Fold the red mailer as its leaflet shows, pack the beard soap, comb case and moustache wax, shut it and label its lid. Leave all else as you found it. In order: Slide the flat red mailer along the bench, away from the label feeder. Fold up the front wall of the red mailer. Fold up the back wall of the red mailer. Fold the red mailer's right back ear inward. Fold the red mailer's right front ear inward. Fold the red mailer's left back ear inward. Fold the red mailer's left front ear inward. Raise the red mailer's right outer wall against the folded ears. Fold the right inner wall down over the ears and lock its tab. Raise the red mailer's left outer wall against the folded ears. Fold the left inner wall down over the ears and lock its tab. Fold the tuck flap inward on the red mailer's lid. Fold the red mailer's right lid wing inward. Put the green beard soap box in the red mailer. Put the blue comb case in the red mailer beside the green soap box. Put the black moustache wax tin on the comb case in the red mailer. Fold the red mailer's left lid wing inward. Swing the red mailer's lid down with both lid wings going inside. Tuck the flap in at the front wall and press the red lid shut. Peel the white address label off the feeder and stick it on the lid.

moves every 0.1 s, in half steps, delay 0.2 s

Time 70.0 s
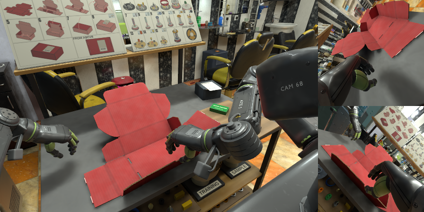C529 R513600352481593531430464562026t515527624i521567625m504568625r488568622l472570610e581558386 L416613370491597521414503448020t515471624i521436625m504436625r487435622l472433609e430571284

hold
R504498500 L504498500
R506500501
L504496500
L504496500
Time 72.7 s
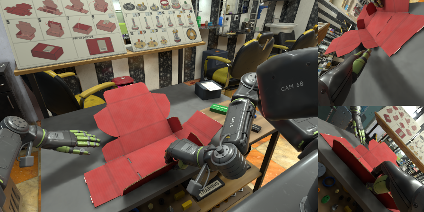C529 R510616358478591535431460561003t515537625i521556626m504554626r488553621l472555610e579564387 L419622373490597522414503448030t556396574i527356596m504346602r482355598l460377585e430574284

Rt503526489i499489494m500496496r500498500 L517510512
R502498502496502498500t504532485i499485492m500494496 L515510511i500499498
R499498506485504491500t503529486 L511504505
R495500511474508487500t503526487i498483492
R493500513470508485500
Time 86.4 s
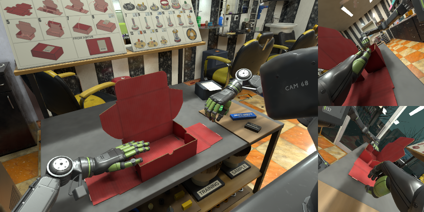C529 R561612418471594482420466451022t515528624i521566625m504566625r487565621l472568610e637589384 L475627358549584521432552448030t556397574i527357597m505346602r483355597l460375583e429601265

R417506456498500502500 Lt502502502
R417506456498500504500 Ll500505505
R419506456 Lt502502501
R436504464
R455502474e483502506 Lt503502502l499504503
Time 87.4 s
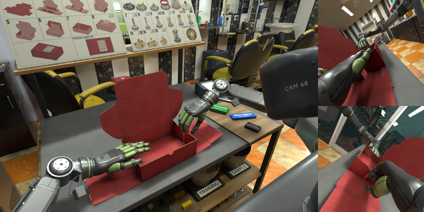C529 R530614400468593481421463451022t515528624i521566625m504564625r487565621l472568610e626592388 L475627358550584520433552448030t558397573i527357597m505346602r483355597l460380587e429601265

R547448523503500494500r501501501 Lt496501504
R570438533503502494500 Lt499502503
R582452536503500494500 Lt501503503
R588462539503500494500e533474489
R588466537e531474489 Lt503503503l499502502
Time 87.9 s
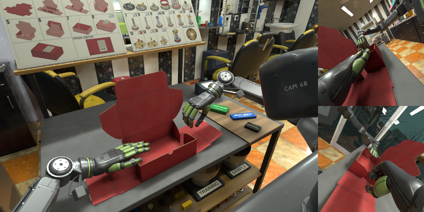C529 R535608403471594482420466451022t515528624i521566625m504565625r488566622l472568610e629588387 L475627358550584520433552448029t554395574i527357597m505346602r483355597l461379587e429601265

R588466537502500496500
R588466537503500494500 Lt502502503
R561476526 Lt501502503l500501502
R525490509 Lt499501503
Lt498501503
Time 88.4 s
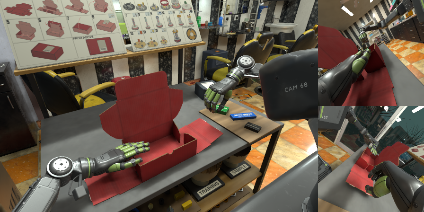C529 R561597415475596485418471451023t515528624i521566625m504565625r488566622l472568610e636582384 L475627358550584520433552448030t554396574i527357597m505346602r483355597l460379587e429601265

Ll499501501
Lt497501502
hold
Lt498501502l500501502
R496500500 L502516496t500501502
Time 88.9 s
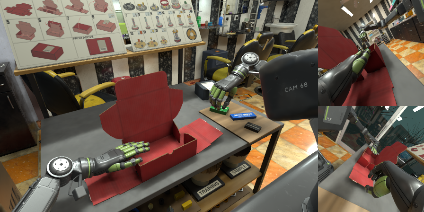C529 R565596416476596486418472451023t515528624i521566625m504565625r488566622l472568610e637582384 L475627358550584520433552448029t553396575i527357597m505346602r483355597l460377585e429601265

R494500501 Lt501501502
Lt501501502l500502503
Lt500501502l500503504
R500498498 Lt499501502
R496508496498500504500t500493500i500507500m500507500r499507499l500507499 Lt498500502
R483544488490500519500
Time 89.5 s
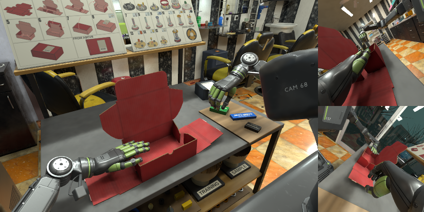C529 R564596417476596486418472450023t515528624i521566625m504565625r488566622l472568610e636582384 L475627358550584520432552448029t553396575i527357597m505346602r483355597l459374582e429601264

R474580483483500530500 Ll501504505
R476596484481500530500r500502500l500502500e516554484 Lt498501501
R478586486485500526500e509546487 Lt499501501
R476550486e501526494 Ll500504504
R470518483498500504500 Lt497500502l500504504
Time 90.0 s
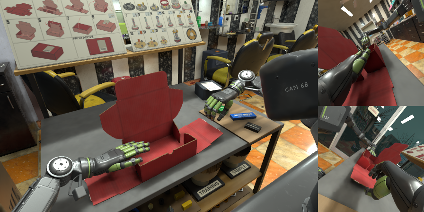C529 R559610413460588475425453454036t515521624i521573625m504572625r487573621l472575609e640591382 L475627358550584520432552448029t553395575i527357597m505346602r483355597l460376584e429601264

R468502481 Lt498500502l500505505
R472492481502500498500 Lt497500502
R476466486504500496500 Lt497500502l501504504
R479440488503500494500
R474432487503500492500 Ll501504504
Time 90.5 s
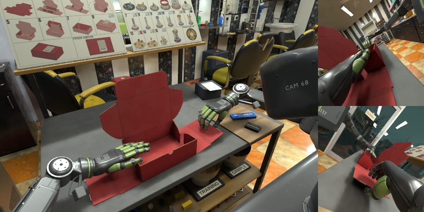C529 R552617409455585473427447456036t515521624i521573625m504572625r487573621l472575609e639595381 L475627358550584520432552448028t552395574i527357597m505346602r483355597l460379586e429601264

R470434483505500491500 Lt498501502l500503503
R466440479505500491500e481468514 Ll500502503
R462444478505500493500e479466514 L502514496
R455450474504500496500 L502506496t499501502
R453454473502500496500 L502500496l500501502
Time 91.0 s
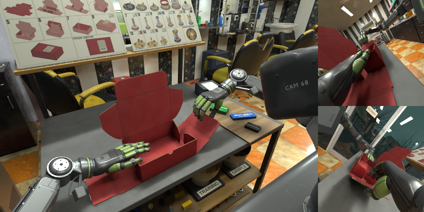C529 R545601405461589476424455454037t515521624i521573625m504572625r487573621l472575609e635588385 L475627358550584520432552448028t552395574i527357597m505346602r483355597l461380587e429601264

R449460469t500501500 Ll500500501
R447466469i500500501
R444472468t500502500 L504506496l500503503
R451478469 L504508496
R472488481 L504516496t499499500
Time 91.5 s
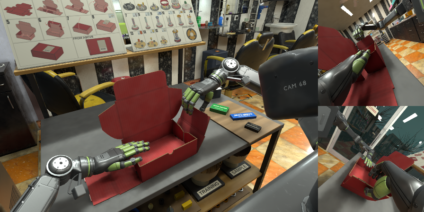C529 R532589397464591478422458453038t515520624i521573625m504572625r487573621l472575609e627583388 L474626358550585519432552448029t551396576i527357597m505346602r483355597l460377585e429601265

R504500498 L504520496l500501500
R540514522t500503500e527506491 Lt500500499l500500499
R568524539e547508483 L504516498t500501500l500500499
R579524544 Ll500501502
R581516544t500501500 Lt503502502l500501501
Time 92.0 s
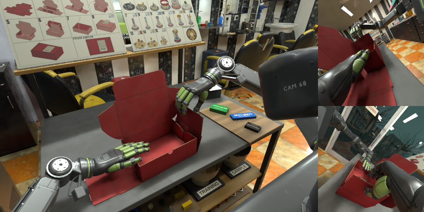C529 R529588395464591478422458453036t515521624i521573626m504572625r487573621l472575609e625583389 L474627358550584520432552448027t550394574i527357597m505346602r483355597l460378586e429601264

R581504546 Lt502501503l500503504
R579498544502500496500t500499500 Lt502502502l499502502
R577504542507500489500e519484492 Lt500501503l499502502
R569518541511500485500 Lt501502502e498492500
R550542535509500485500t500499500 Lt501502503
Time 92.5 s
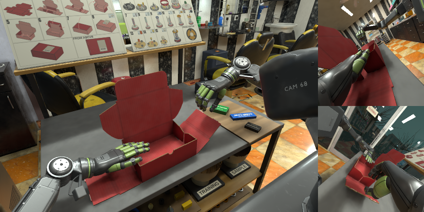C529 R551592408465591478422458453035t515523624i521573626m504572625r487573621l472575609e635584385 L475627358550584520432552448027t551394574i527357597m505346602r483355597l461377584e429602265

R529566529505500489500 Lt502503503l499501502
R504582522500500498500
R491578513496500504500
R490544505 Lt502502502l499502503
R496510500500500502500 Lt501501502
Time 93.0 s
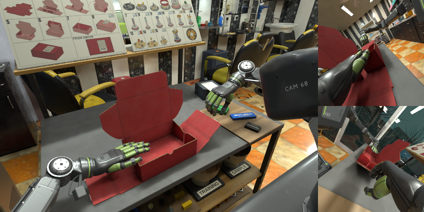C529 R562606418473595483419468451036t515521624i521573626m504572625r487573621l472575609e637586384 L475627358550584520432552448028t550395574i527357597m505346602r483355597l460376584e429600265

Ll499503504
Lt500501502l499503503
Lt501501502
R498498498t500498500i500501500m500502500r500502500l500502500 Lt501501501l499504504
R481500488498500502500t500489500i500511500m500511500r500511500l500511500 Ll499504505
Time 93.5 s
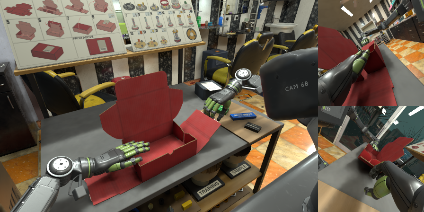C529 R561612419471594482420466451036t515521624i521573626m504572625r487573621l472575609e636589384 L475627358550584520432552448028t550395575i527357597m505346602r483355597l460375582e429600265

R457504474498500504500 L501516494t501501500l499503504
R440506468497500506500m500509500 Lt501501500l500504504
R438506464497500506500m500504500e488508505 L502514496t499500500l500503503
R440506466497500506500m500503500e488504505 L502512496
R442504466497500506500 Lt498500501l500502502
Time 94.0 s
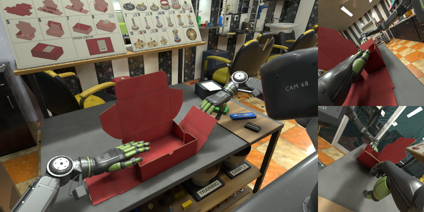C529 R553612414468593481421462452056t515512624i521583626m504583625r487583621l472585609e635590384 L475626358549585520432552448029t551395575i527357597m505346602r483355597l459377585e429600264

R457488472
R476464484498500502500 Lt499500501l501502502
R485452491500500502500m501500500
R479454488
R470464481m500499500 Ll500501501
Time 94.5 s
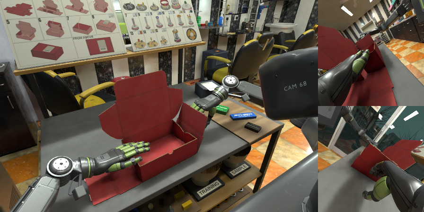C529 R541610406464591478422458453059t515510624i521583626m504585625r487584621l472586609e632591386 L475627358550584520432552448028t549394574i527357597m505346602r483355597l460378586e429600264

R461476476
R457484474498500502500
R457488472e479496508
R457498472498500504500e484496506
R455508472498500504500e481504506
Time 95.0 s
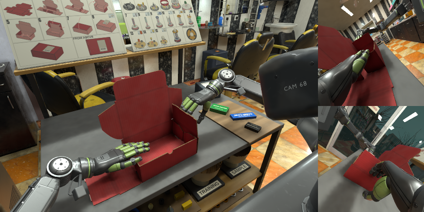C529 R532602401464590478423457453058t515510624i521583626m504582625r487584621l472586609e627589388 L475627358550584519432552448028t549394574i527357597m505346602r483355597l460378586e429600264

R457520472500500500500i500507500m500504500
R461526476505500493500i500508500 Ll499501502
R472528483510500483500m500502500
R487522491515500472500i500502500
R498524496519500468500i500499500m500502501
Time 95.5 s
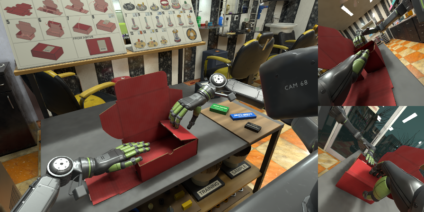C529 R522605395463590478423457453058t515510624i521583625m504583625r487584621l472586609e622589389 L475627358550584519432552448028t549394574i527357597m505346602r483355597l460377585e429600265

R504524500519500468500i500498500 Ll500502503
R511528505519500466500m500501501
R517532508519500466500m500500501e479470506 Ll500502502
R515526507514500476500i500498500m500499501e490480501
R508512503m500498501e498492500 Ll501504504
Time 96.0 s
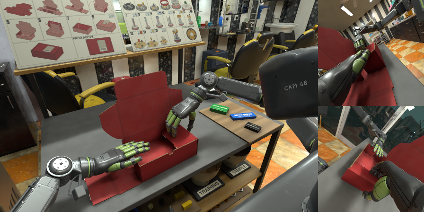C529 R522611395490599494415488448060t515510624i521585625m504586625r487584621l472586609e615582391 L474626358550585520432552448028t549394575i527357597m505346602r483355597l459375583e429600265

Ri500498500m500498500 Lt502500500
Rm500498500 Lt503500500l500504504
Ri500497500m500497500 Lt506501499l500502502
Rm500497500 Lt502500499l500502502
Rm500497499
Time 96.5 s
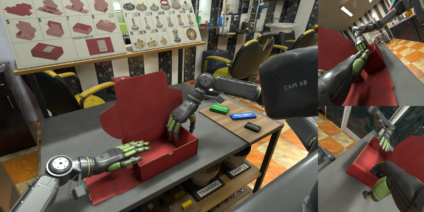C529 R524615396500600500414500448060t515510624i521584625m504585626r487584621l472586609e613580392 L474626358549585521432552449028t551395575i527357597m505346602r483355597l460377585e429600265

Rm500497499 Lt499500500
Ri500497500
Rt501509500i500501500m500501500r500491500l500494501 Lt501501500l499502501
Rt502518501r498493502l498488502 Lt502501500l499502500
Rt501516501i500490500m500490500r497492501l499488501 Ll499501500
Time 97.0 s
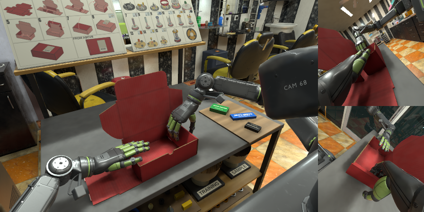C529 R524615396500600500414500448059t515510624i521584625m504584625r487584621l472586609e613580392 L474626358549585521432552449029t553395574i527357597m505346602r483355597l460377586e429600265

Rt501516500i500491500m499494502r497491501l499488501 Ll499500499
Rt502515499m499493501r497489499l500488500 Ll500500498
Rm498493501r499488498l501488499 Ll500499497
Ri500497500m500491500r500488497l501488499 Ll499499497
Rm500491499r501490498l501489498 Lt501500500l499499497
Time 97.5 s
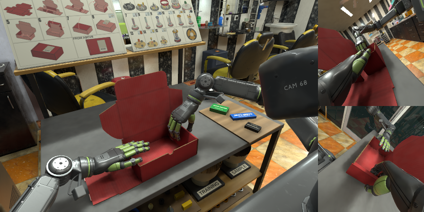C529 R524615396500600500415500448031t517532625i521577625m503578627r484575623l470570611e613580392 L474626358549585521432552449029t555396574i527357597m505346602r483355597l460376585e429600265

Rt500503499m501490498r501493498l502489498 Lt501500501l499499497
Rt499505498m501490498r501494498l503489497 Lt499500501l499500497
Rt499508497m501491498r501494498 Ll499499497
Rt498509496m501491498 Lt500501501l499499497
Rt497511496m501491497r500495498 Lt500501502l500501499
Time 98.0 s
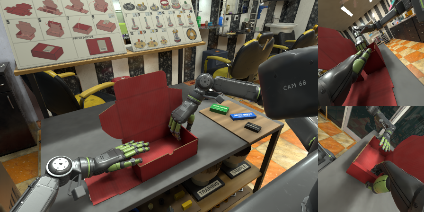C529 R524615396500600500415500448016t518539624i521574625m503566626r484562620l470560610e613580392 L474626358549585520432552448030t557396574i527357597m505346602r483355597l459374581e429600264

R502496502498502504500t497496501i500495500m500501501r503502502l501498500 Lt500502503l501503505
R504496504490500519500r504504502 Ll502504507
R509498507481498534500i500495500 Lt499502504
R511500507476498541500i500494500m500501500l501497499 Ll501503505
R511502507474498543500i500495500 Lt498501503l500502503
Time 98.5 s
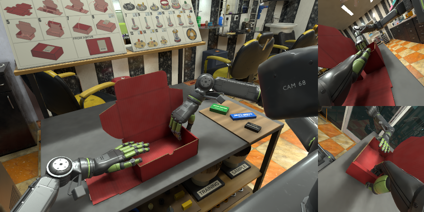C529 R524615396495600496416494447014t516537625i521570626m504560626r486561621l471558610e615582391 L474627358551584518433552447029t556395573i527357597m505346602r483355597l460375581e429600265

R509502507476498541500i500494500 Lt499501503l500503504
R509500507478500536500i500494500 Ll500502503
R507498507486502524500i500494500
Rt500503499i500498500m500499500r500501500l502495499 Lt500501502
Rt501516495i500494497m500496498r500499500 Lt499501502
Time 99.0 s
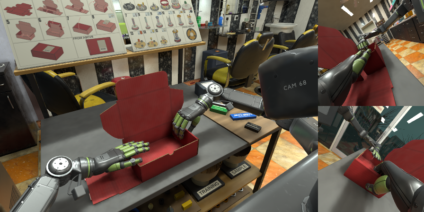C529 R524616395463589473427454449014t515533625i521563626m504562626r488563621l471562611e622596388 L474626358550584519432552448030t555396575i527357597m505346602r483355597l460375583e429600265

R507500505t502527489i499488495m500493497r500498500 Ll500503504
R507498505500504502500t503534485i499483493m500491496r500497499l501493498e510494499 Lt499501502
R504498504505504493500i499486495r500497499l501492498e506484501 Lt500501501l500504504
R502498502511506487500t503530486m501496498l502491498 Lt500500501l501504504
R500498502512506483500l502493498
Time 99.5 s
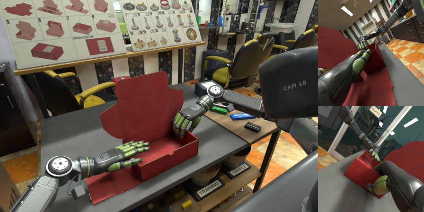C529 R524616396462588472428453449007t515536624i521559624m504558624r488562621l471564611e622596388 L474626358550584520432552448030t555397576i527357597m505346602r483355597l459375583e429600265

R500498502510504483500t503528487m501495498r500499500 Ll501503503
R500498502505504489500i500487495m500494498l501495499 Lt501501501
R502498502502504498500 Lt500501501
hold
Lt500501502
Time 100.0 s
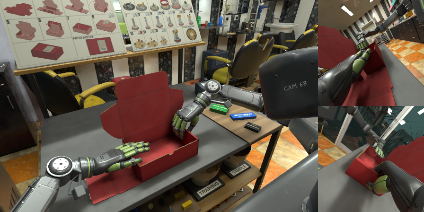C529 R524616396475595482422469446005t516539624i521559624m505559624r488560620l472560609e620590390 L474627358550584519432552448029t556396574i527357597m505346602r483355597l460378586e429600265

R502500502498502504500
R504500504491502513500
R504500504482502524500i499486495m500493497r500498500
R506502503479502530500 Lt501502502
R507502505481502528500e519530488
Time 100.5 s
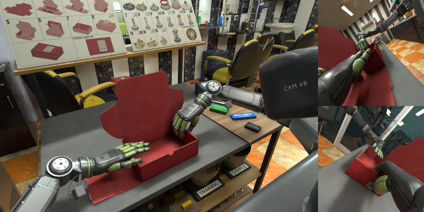C529 R524616396471594481423465447005t516539624i521559624m504558624r488560621l471561610e621592389 L474627358550584519432552448029t556396574i527357597m505346602r483355597l461379586e429600265

R507502505488504519500t503530486i499487495m500496498r500498499 Lt500501502l500501502
hold
hold
Ll500502503
Lt501502501
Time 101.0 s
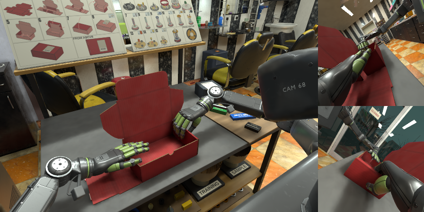C529 R524616396460587471430450449007t515536624i521559624m504557624r488558620l471564610e622596388 L474627358550584519433552448030t556396574i527357597m505346602r483355597l460377585e429600265

hold
Lt500501501l500503503
R504506504495506507500t502526489i500490497m501498499r500499500l502494499 Lt502501501l500504504
R502514504500506498500t502523491i500491498m501499500 Lt504501500l500503503
R500520502505506491500t501520493i500493498 Lt502501501l500503503
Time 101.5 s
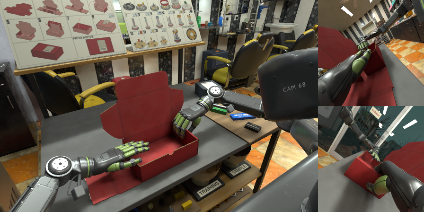C529 R524616396460587471430451449007t515536624i520559624m504557624r488558620l471564610e622596388 L474626358550584520432552448030t555397575i527357597m505346602r483355597l460376585e429600265

R500522500507506489500t501517494l501495499 Lt500501501l500502502
R498526498507504487500m500497499r500499500
R498528498507504487500t501515495
R496528498505502487500t501513495i500492498l501497500 Lt499500502
R496526498501502492500t501512496 Lt500501502l500501501
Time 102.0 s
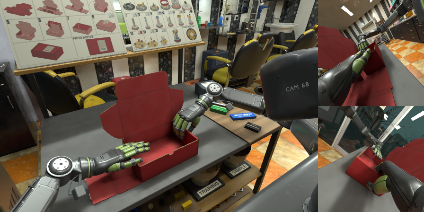C529 R524617396468592479424462447005t516540623i521560625m505559625r487559621l471563610e621592389 L475627358550584519432552448029t555396574i527357597m505346602r483355597l460379586e429600265

Ri499492498 Lt500500502
Rt501511497l501497499 Lt502501501l500500501
hold
Rt501510497 Lt502502501
R498526498494500503500t500506498i500496499m500498499r500499500l501498500 Lt500501501l501501502
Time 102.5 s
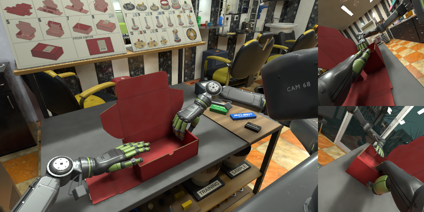C529 R524618396474595483422469446004t516541623i521561625m504560625r487560621l472562610e620591390 L475627358550584519432552448029t555396574i527357597m505346602r483355597l460378585e429600265

R498530500489502513500t500501500i500499500m500499500r500499500l500500501 Lt502501501
R500532500484502522500t500498500i500502500m500502500r500502500l500502500 Lt501501501
R502532502480502524500t500497500i500504500m500505500r500504500l500503500 Ll500503504
R504534504478500524500t500492500i500507500m500508500r500508500l502504499 Lt501501501
R504534504479502526500t500490500i500506499m500509499r501509499l502505499 Ll500504504
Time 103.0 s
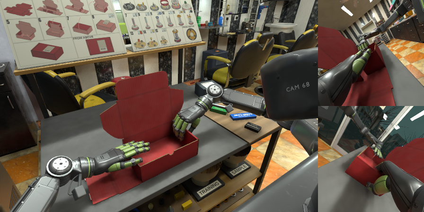C529 R524618396467592479424461447008t516538623i521562625m504560625r487560622l471564610e622595389 L475626358550585520432552448030t555396575i527357597m505346602r483355597l460375583e429600265

R507536505482502522500t499490500m500507499r501507499l501504499e511540485
R509536505487502513500t499491500m500505499r501505499l501502499e507528489 Lt502501500
R509536505t499495501i500501500r500503500l501500500e503520494 Ll501503502
R506534503494502501500t500505500i500495500m500497500l501498501e503516494 Ll501503503
R506528503496502496500t501515497i500488499m500493499r500499500l500496501 L500492498498502502500t500501502l501504503
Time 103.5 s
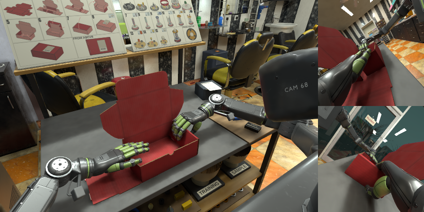C529 R523620395449579466436438454033t516527623i521577625m504573625r488573621l472577608e624603386 L474627357550584519432552448029t555396574i527357597m505346602r483355597l460378586e429600265

R506514503501502492500t502525492i500481497m500489498r500497500l501496501 L491454495499502506500t502502502l501502502
R504506504503502490500t502527490i500480497m500490497r500496500l501495501 L477422492501502510500l501501502
Rt502520492i500487498m500493498 L459414490502502518500t500501500l500498499
Rt501511496i500495500m500496499r500498500l500498500 L445418490504500522500t499499499
Rt500504499i499499501m500498500l499499500 L441424490504500524500l499497497
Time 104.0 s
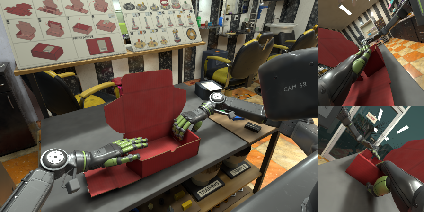C529 R524620396452582468433442453019t516536622i521571624m504568624r488573621l472577609e624601386 L473620357548586518431550448030t556397575i527357597m505346602r483355597l461381588e428596264

Rt500501500i500501501m500499500 L451438491504500520500t499498499
R500508498t500498501i500502501m500500501 L476466496
Rt500497501i500502500m500501500l500499500 L494492499
Rt500496501
Rt499496501m500501500 Lt501501500
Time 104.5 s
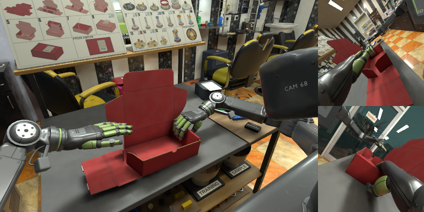C529 R524620396452582468433443453020t516535622i521572625m504568625r488570621l472576609e624601386 L458601354532593521422538449029t556396574i527357597m505346602r483355597l460378586e427588264

Rt499496501i500501500
Lt500501500
L504500502
Rt500495500i500494500m500499500l500496500
Rt500493500i500493500l500495500 Lt499499500
